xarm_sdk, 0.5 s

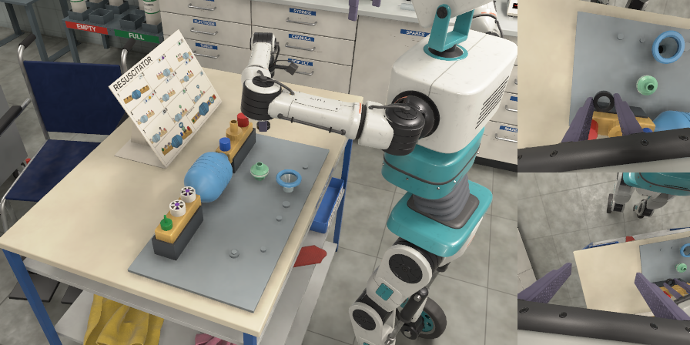R 406 -211 403, 0 0 -100, 0 100 0, 128. L 515 139 129, 0 0 -100, -57 82 0, 41. Base. Camera -293 1119 984, 50 -59 -64, -77 -64 -1
right.set_servo_cartesian([405.8, -211.2, 403.3, 179.9, 0.1, 179.9])
right.set_gripper_position(850)
left.set_servo_cartesian([514.7, 138.7, 128.5, -179.8, -0.1, -144.9])
left.set_gripper_position(269)
base.move(0.0, 0.0, 0.0)

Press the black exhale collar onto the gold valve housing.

right.set_servo_cartesian([405.8, -211.0, 403.4, 179.9, 0.1, 179.9])
left.set_servo_cartesian([567.0, 202.8, 176.1, -180.2, 0.3, -134.8])
left.set_gripper_position(200)
base.move(-0.2, 0.0, 0.0)
